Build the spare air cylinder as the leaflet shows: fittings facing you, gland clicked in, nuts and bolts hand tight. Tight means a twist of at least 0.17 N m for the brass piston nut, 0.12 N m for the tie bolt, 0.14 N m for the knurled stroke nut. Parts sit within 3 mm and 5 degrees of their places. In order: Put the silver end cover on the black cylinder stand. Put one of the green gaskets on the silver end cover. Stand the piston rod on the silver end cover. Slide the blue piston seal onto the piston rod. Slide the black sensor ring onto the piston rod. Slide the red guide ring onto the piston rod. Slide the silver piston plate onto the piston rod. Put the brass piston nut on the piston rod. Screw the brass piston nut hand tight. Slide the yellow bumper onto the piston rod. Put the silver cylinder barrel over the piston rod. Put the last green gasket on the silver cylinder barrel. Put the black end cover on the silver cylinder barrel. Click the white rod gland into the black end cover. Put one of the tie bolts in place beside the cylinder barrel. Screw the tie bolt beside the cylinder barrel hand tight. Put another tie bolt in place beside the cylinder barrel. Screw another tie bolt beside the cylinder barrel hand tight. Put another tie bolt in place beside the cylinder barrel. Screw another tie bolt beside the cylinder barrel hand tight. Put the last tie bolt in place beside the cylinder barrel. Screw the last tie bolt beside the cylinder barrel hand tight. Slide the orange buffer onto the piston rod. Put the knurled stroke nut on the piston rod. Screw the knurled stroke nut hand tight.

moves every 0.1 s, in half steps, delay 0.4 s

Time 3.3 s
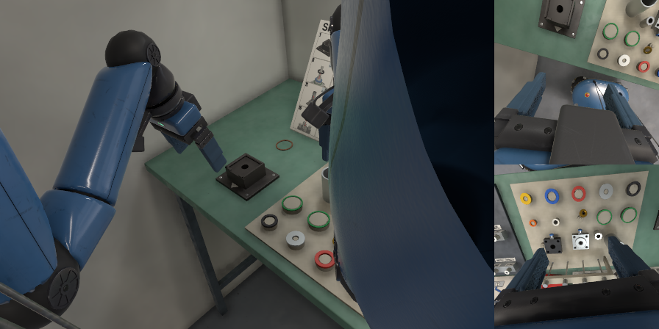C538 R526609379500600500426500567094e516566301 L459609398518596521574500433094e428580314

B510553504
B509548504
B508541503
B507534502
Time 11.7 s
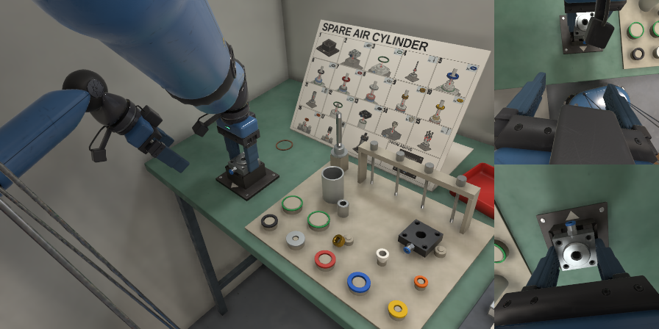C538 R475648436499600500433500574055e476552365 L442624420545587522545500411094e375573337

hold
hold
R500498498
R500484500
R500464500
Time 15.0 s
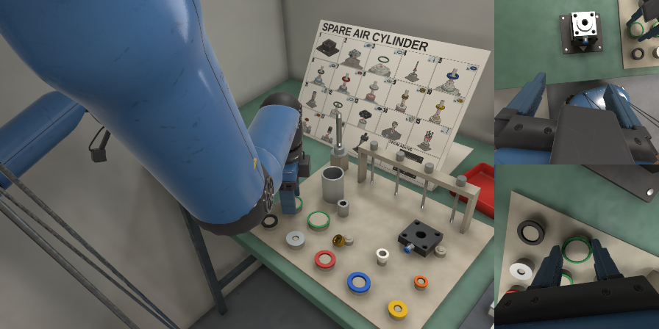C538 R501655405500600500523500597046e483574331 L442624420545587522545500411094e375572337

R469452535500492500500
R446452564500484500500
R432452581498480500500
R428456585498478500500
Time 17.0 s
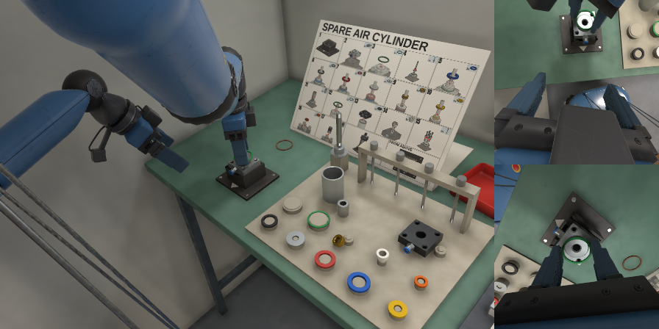C538 R475643436500600500500500600046e475556361 L442624420545587522545500411094e375573337

hold
R500508498500500500514
R500508498500500500510
hold
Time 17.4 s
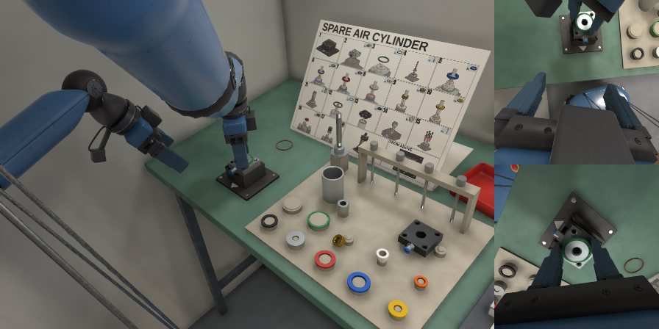C538 R475645436500600500500500600046e475554363 L442624420545586523545500411094e375572337

hold
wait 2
R500498500
R500482500
R506462499500502500470
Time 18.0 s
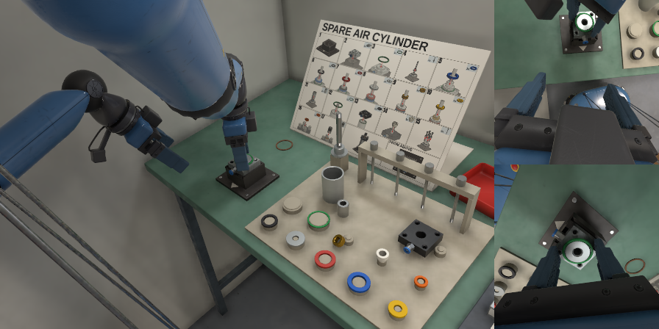C538 R475645436500600500500500600055e475555363 L442624420545587522545500411094e375573337

R536448497500516500500
R568442495500534500500
R590442495500550500500
R600444494498562500500
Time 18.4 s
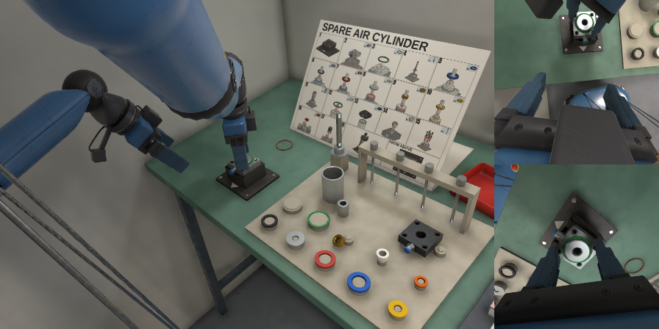C538 R475643436500600500500500600056e476557360 L442624420545587522545500411094e375573337

R602442496498566500500
R600442496500566500500
R600444496500566498500
R600448494500562498500
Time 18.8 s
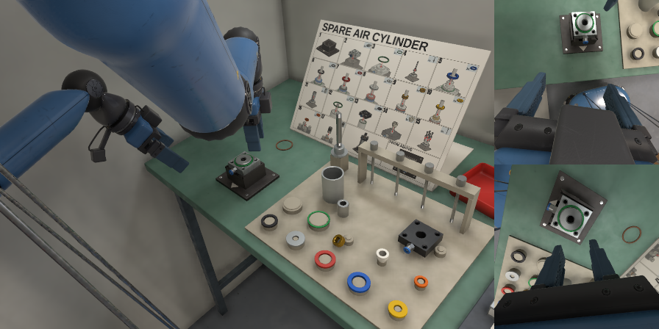C538 R490630435500600500528500596026e483560356 L442624420545586522545500411094e375573337

R598462495500554500500
R590478495500542500500
R570490497498528500500
R548496499498516500500
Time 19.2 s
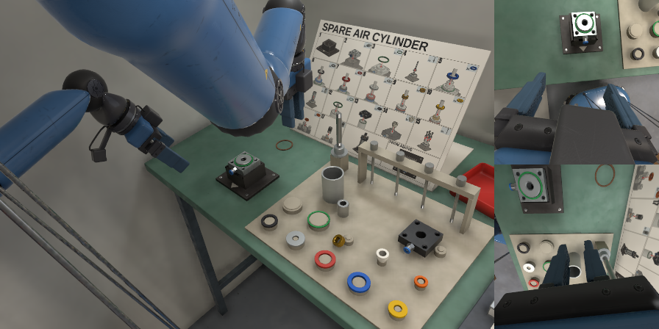C538 R512618434500600500571500570026e493558357 L442624420545587522545500411094e375572337

R522498500500506498500
hold
R498500498
R500500498500500500500
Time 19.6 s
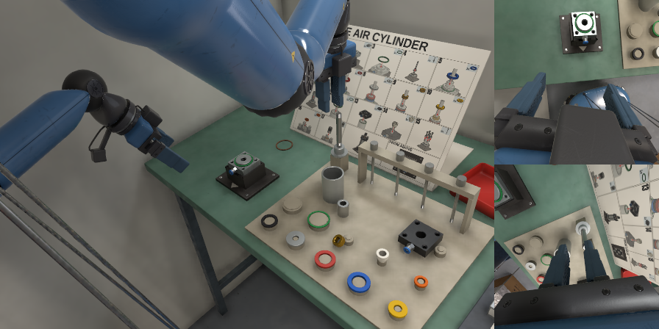C538 R530614433499600500588501547026e501553359 L442624420545587522545500411094e375572337

R500502500
R500516502
R498534500
R498548498
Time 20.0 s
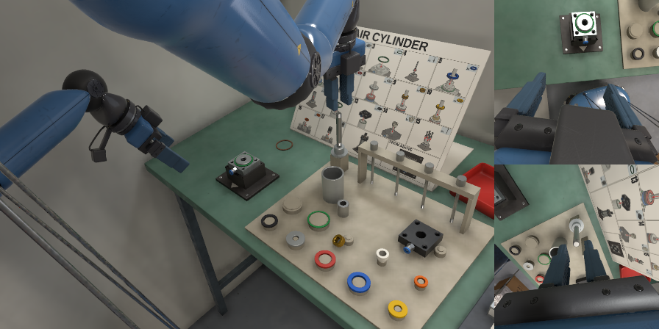C538 R532613433500600500589500546026e501553359 L442624420545587522545500411094e375572337

R498556500
R500558500
R500556500
R500546500
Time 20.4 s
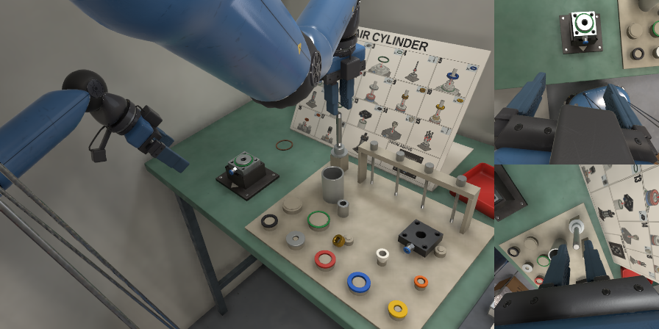C538 R532619433500600500589500546026e501553359 L442624420545587522545500411094e375573337

R500534500
R500518500
hold
hold
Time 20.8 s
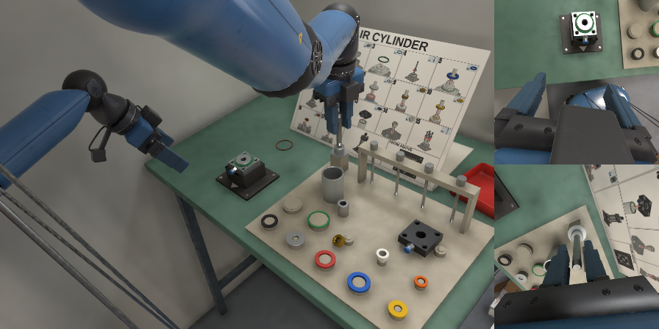C538 R531631433500600499589501546026e502549363 L442624420545587522545500411094e375572337

R500498500502500500482
hold
hold
R500500500
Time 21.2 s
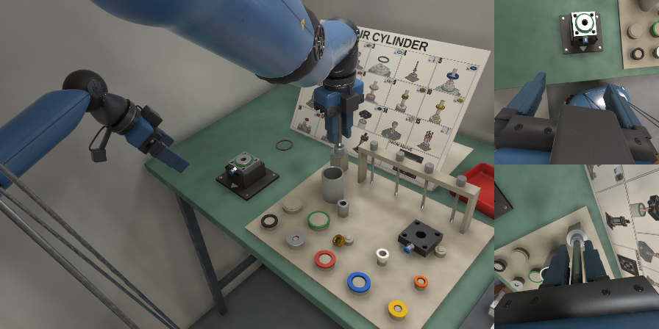C538 R532635433500600500589500546026e503548364 L442624420545587522545500411094e375572337

hold
hold
R500498500500500500495
R500482500
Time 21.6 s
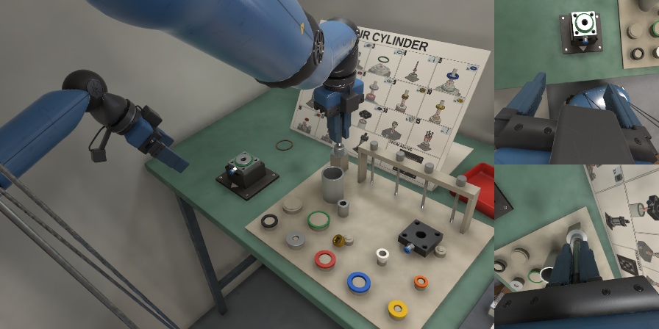C538 R532635433500600501589500546012e503548363 L442624420545587522545500411094e375572337

R500462500
R500444500
R496436498
R474442501498498500500
R450454503498492500500
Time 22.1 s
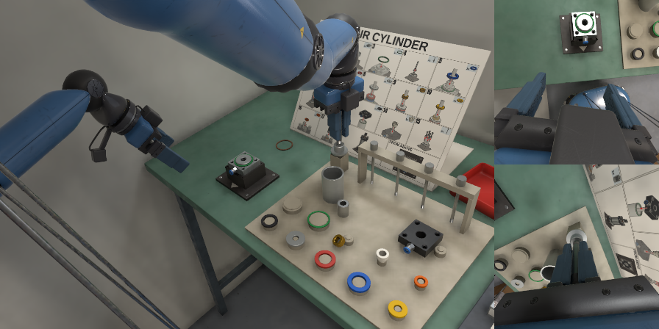C538 R532631433500600501589500546012e502551361 L442624420545587522545500411094e375573337

R422472504500484500500
R398486504500478500500
R388492505498474500500
R388492505498474500500
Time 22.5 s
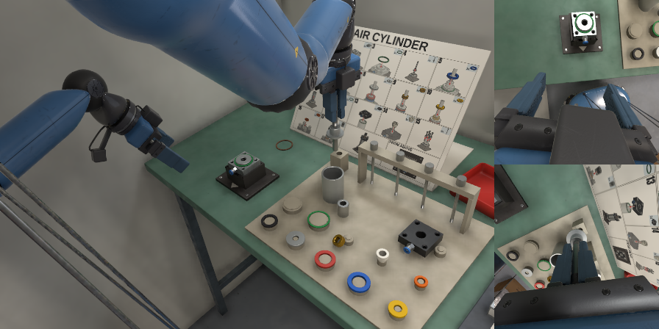C538 R526619433500600500587500548012e498555358 L442624420545587522545500411094e375573337

R390492505500474502500
R392498504500476502500
R400504506500480502500
R412512503500484500500
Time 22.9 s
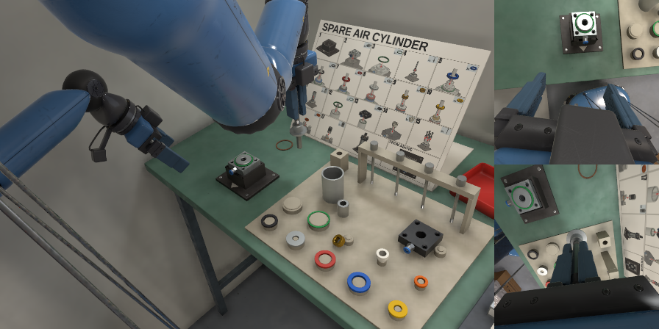C538 R503616434500600500577500564012e487559356 L442624420545587522545500411094e375573337

R434512502500490500500
R458510502500494500500
R480504502
hold
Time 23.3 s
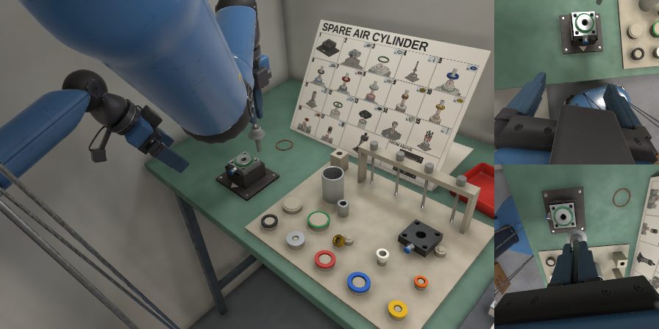C538 R481617436500600500566500575012e478560356 L442624420545587522545500411094e375573337

R500498500
hold
hold
R500506500
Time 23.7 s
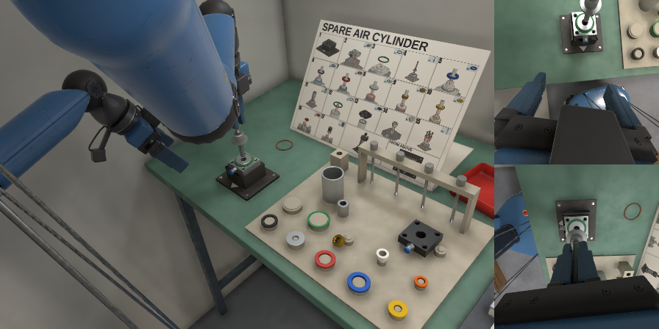C538 R475619436500600500564500577012e476560356 L442624420545587522545500411094e375573337

R498516500
R500524500
R500528500
R500538500
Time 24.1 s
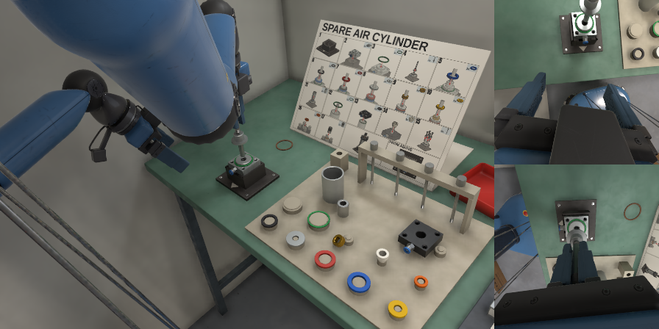C538 R475620436500600500564500577012e476560356 L442624420545587522545500411094e375572337

R500544500
R500536500
R500522498
R500510498
